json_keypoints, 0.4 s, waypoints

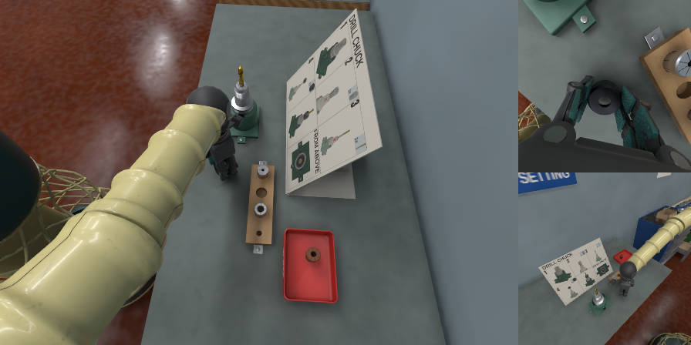R 687 -5 35, 1 0 -100, 43 -90 1, 47. Camera 729 -357 668, 8 44 -89, 99 -15 1
{"arm": {"points": [686.5, -4.5, 154.8, 672.8, 25.4, 34.6, 701.7, -35.3, 35.0]}}

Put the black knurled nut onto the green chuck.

{"arm": {"points": [688.9, 2.8, 246.2, 663.4, 14.2, 125.9, 715.5, -10.3, 126.4]}}
